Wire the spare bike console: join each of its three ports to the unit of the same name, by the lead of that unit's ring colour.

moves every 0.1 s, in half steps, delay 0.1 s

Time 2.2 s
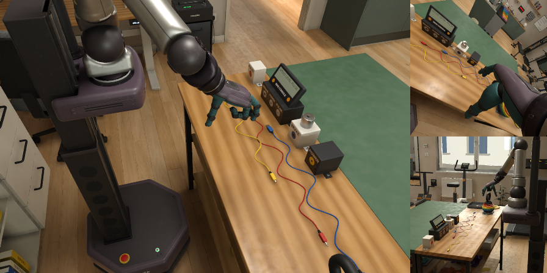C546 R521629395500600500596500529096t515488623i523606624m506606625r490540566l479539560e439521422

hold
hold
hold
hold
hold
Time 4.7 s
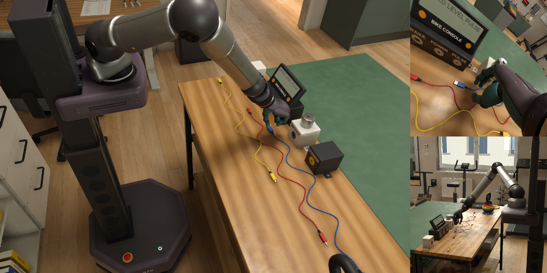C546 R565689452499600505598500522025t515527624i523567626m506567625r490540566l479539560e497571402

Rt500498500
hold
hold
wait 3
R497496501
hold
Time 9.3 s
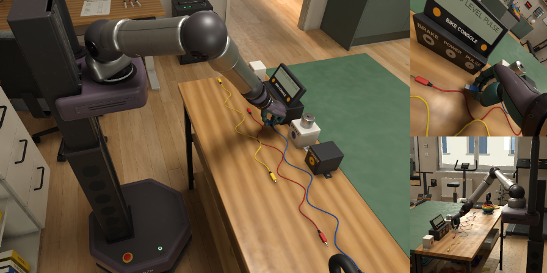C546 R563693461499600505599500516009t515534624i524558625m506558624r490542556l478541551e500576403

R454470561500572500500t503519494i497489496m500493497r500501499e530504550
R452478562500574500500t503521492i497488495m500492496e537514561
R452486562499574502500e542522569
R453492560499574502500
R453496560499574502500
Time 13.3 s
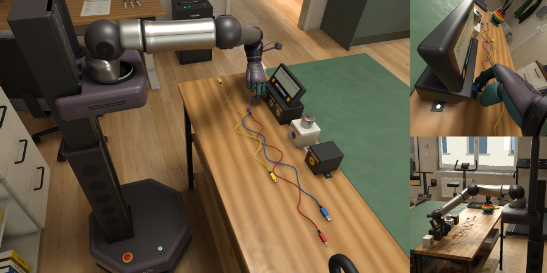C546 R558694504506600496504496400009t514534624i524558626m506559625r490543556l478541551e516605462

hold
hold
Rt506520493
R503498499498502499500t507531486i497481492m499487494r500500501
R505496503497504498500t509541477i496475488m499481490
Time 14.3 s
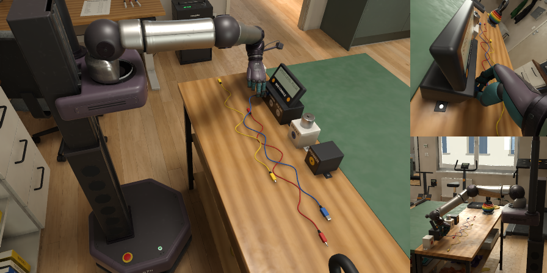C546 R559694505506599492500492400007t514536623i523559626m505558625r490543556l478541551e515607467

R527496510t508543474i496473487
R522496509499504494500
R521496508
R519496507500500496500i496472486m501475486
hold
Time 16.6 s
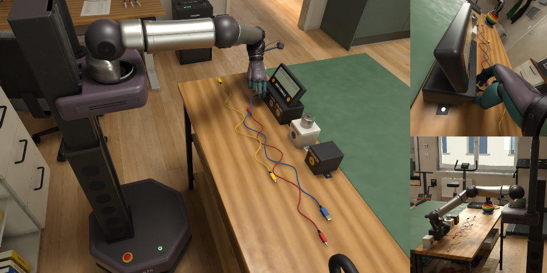C546 R560694505508599490498490401028t515525624i524568625m506569625r490540566l479539560e515608468

R489474491502496501500t500504499i500498499m500498499
R482452484502490501500t501519495i499491498m499491497r500500498l500501498
R477446476502470501500t500507499i500497500m500496499r499500500l500500499
R478460472503450502500t502520494i499490498m500490497r500500498l501500498
R478476467503434502500t499490503i501504501m500504502r500500502l501500501e506440419
R478486463503428502500t499489503m500505502e503446409
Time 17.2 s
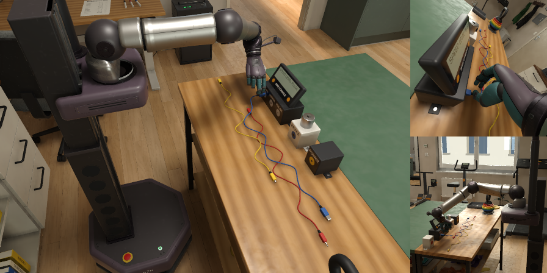C546 R557686501509599493521492403003t516541621i523560624m506560623r490540564l479539558e517597457

R480492461503426502500
R481494462505426503500
R483496463505424503500
R483496463504424505500
R483498463502424504500
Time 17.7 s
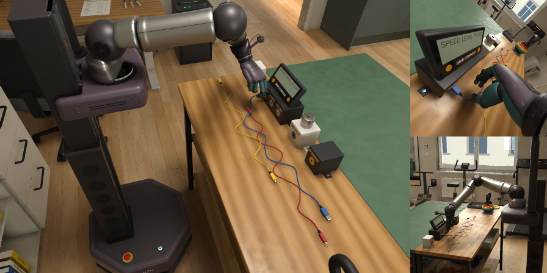C546 R554685494509600501563495423023t515528624i524566625m506566625r490540566l479539559e515586439

R483500463502426504500
R485504464502426504500e474466413
R485506464502426504500e471472411
R485510464502426504500e469476414
R483512463502426504500e466476419
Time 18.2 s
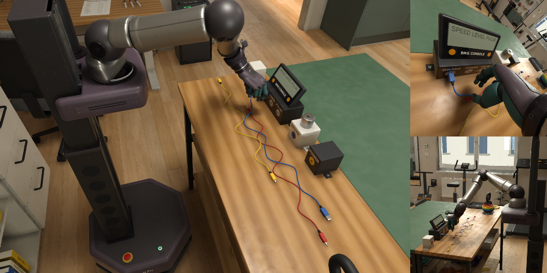C546 R551686487504600505594498465023t515528624i524566625m506566625r490540566l479539559e510579422

R482514468501428506500e468480428
R483516470500434504500
R486512477501444503500
R490510482501458503500
R493506489502474501500
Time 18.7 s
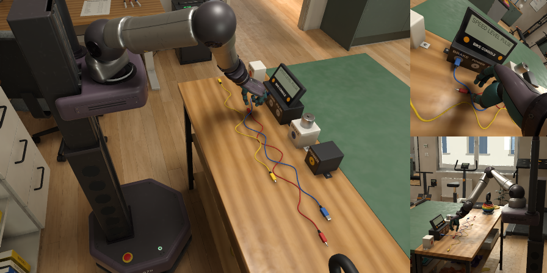C546 R548689482498600506599501511023t515528624i524566625m506566625r490540566l479539559e505575411

hold
hold
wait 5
R497500501
hold
hold
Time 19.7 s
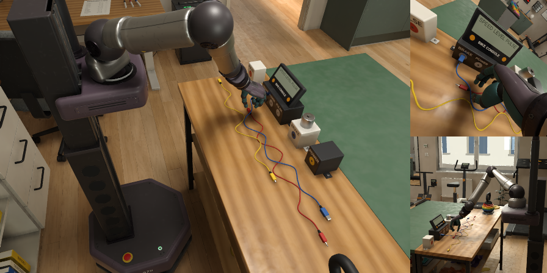C546 R547690481497600507598502519023t515528624i524566625m506566625r490540566l479539559e504575410

R497498501
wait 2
R500516512498492499500
R503532521497486498500
R505550527497482498500e523552512
R503554521498486496500e521556508
R500548514499490497500e517554503
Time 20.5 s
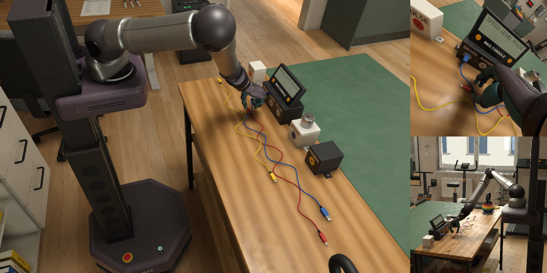C546 R548695484497600505597501526023t515528624i524566625m506566625r490540566l479539559e507581412

R500536507t500506500i500496500m500495500e510542499
R498524503
R497516501i500496500m500495500
R498508499t500504500i500496500m500495500
Rt500504500i500496500m500495500
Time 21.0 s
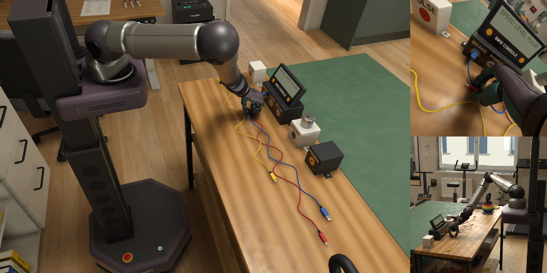C546 R548702486498600505596500529013t515533624i524563625m506561625r490540566l479539559e508587412

Rt500499500i499495500m500495500
Ri499495500m500494500
Ri499494500m500494500
Ri500493499m500493499
Ri500493500m500493499
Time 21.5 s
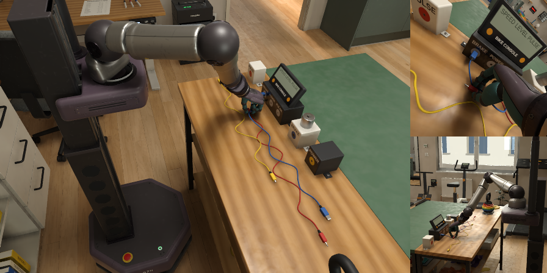C546 R548701486499600505596500529010t515531625i524557626m506555627r490540566l479539559e508587412

Ri500493500m500497499
Ri499492499
Rt500508498m499494497r500500499
Rt501517495i497490496m499490495r500500497l500500498
Rt502525491i495487494m499487493
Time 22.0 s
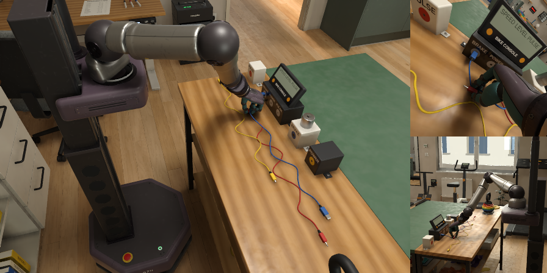C546 R548702486499600505596500529008t515530625i525554627m506553626r490540566l479539559e508587412

Rt502526491i495486494m499487493r500500497l500500497
Rr500500497
Rr500500497l501501498
Rt502526491i497486495r500500497l501501498
Rm496487494r500500497l500501498
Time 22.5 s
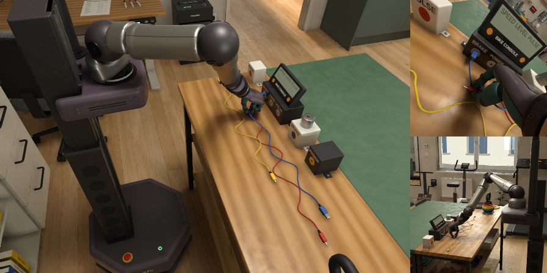C546 R548702485499600505596500529006t516531625i524552626m509552626r490540561l479540555e508587412

hold
Rt502527490i495486494m497486493r500501497l500500498
hold
Rl500501498
hold
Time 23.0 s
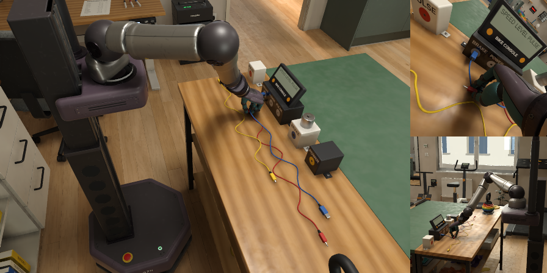C546 R548702486499600505596500529005t515532625i524553626m506551626r490541557l479540552e508587412

Rr499501499l500501499
R498492496500502500500
R497466493500504500500
R496444491500514500500
R495440490500532500500
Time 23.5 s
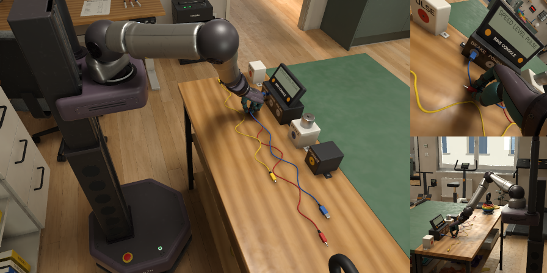C546 R548696484499600505597500525004t515532625i524553626m505549626r490542556l478542551e507583412

R493450489500552500500e499470513
R492462486499566502500e505488518
R494468480500572500500
R492474476500572500500
R491478473500572500500
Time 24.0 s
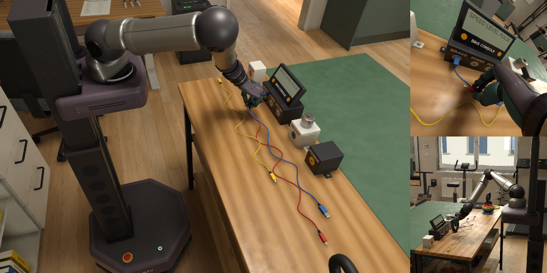C546 R547690482501600506599500485003t515533625i524553627m505549626r490542556l478542551e508580415

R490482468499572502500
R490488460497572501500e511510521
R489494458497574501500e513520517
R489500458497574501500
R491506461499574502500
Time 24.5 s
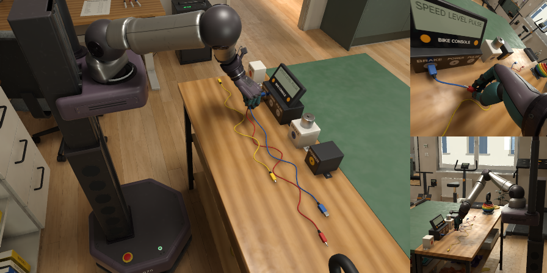C546 R546687476503600505579500439003t514533624i524553627m505550626r490542556l478542551e510582419

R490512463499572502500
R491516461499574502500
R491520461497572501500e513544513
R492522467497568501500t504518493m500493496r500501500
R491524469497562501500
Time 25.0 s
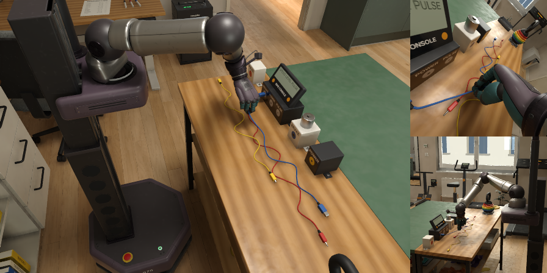C546 R545691471505600503540501408000t514540623i523546624m505544623r490542556l478542551e513589423

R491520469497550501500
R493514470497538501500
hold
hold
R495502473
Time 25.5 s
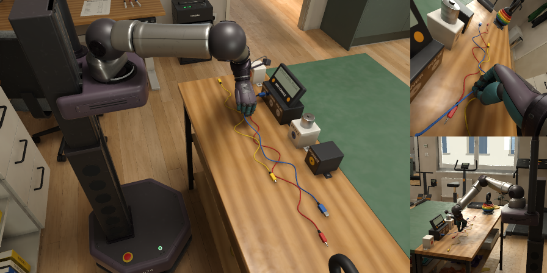C546 R544693470506600503517502401000t514539623i522545624m504543622r490543556l478542551e514593424

hold
hold
R495480478497500501500t503517493i498494497
R495460482497492501500t503508497i500503500m502504500r500499502l501499502
R497458486496474502500t502495501i502515502m503518503r500499504l501499503
R496472488494454501500t502489502i502519502m501521503r500498505l500498504
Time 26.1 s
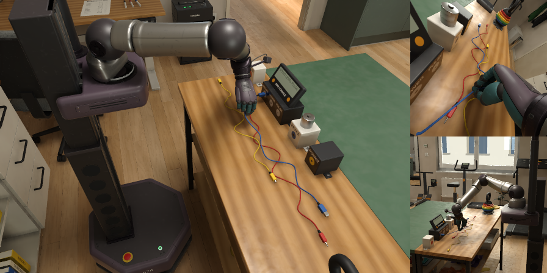C546 R544688468505600502524500403003t515535624i524554625m506553624r490542559l479541554e513590423

R500486500497438501500t500491501i501519501m502520502r500499504l500499503e489472484
R503496514498432499500t500491500i500510500m501514500
R504502519500430500500t500497500i499503500m501510500r500500502l500500502
R502504520500430500500m500501500r500500502
R500504519500430500500t500501500m500496500r500500502l500500502
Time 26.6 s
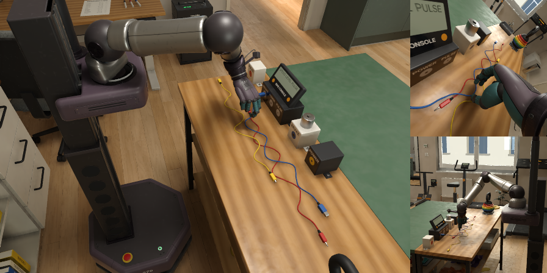C546 R544688471504600503562500421028t515526624i523566625m507571625r490541563l478540557e511584420

R498504518498430499500r500500502e488482478
R500502519499430497500r500500502l501500501e487486473
R500504519499430497500l501500501
R500504519501430498500
R500504519500432500500
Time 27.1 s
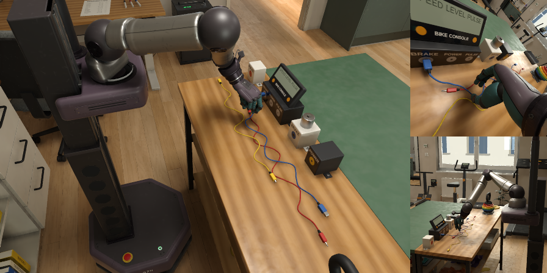C546 R545689475503600504592499460024t515527624i523566625m507567625r490541566l479540559e508580415

R499504516500434500500
R500502514501440498500e484488473
R500502512501450498500l500499501e486494477
R499500509501462498500e489494484
R498500506e495498490
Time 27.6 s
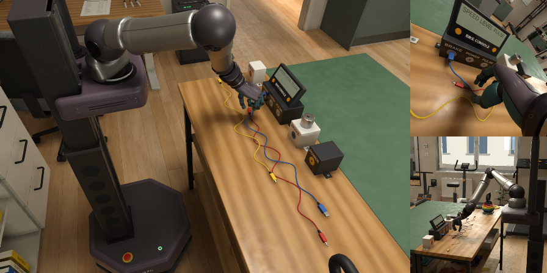C546 R545690478501600505600499499024t515527624i523566625m507567625r490541566l479539560e505577411

R499500502500488500500e497500493
hold
hold
hold
hold
R505512515
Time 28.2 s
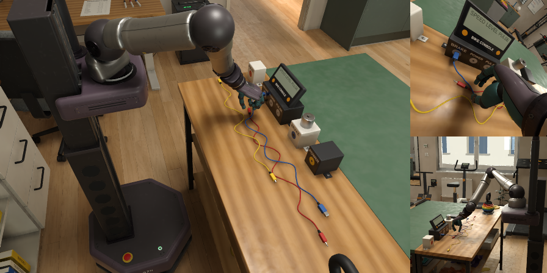C546 R545690478501600505600499504024t515527624i523566625m507567625r490541566l478539560e505577410

R510528530502498501500
R513544539501496503500
R513552536
R507548526
R503540514500498500500t500504500i500496500m500496500e514544509
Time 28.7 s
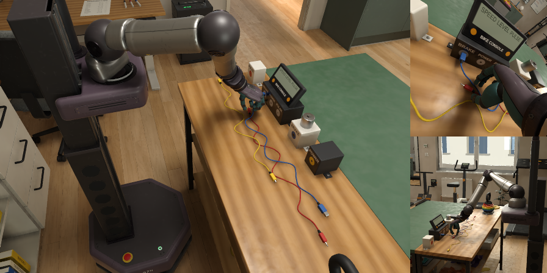C546 R548699485499600505600500506024t515527624i523566625m507567625r490541566l478539560e509584415

R500528504e507532500
R500516500t500504500i500495500m500496500
Rt500504500i500495500m500496500
Ri500495500m500496500
Rt499504500i500495500m500496500
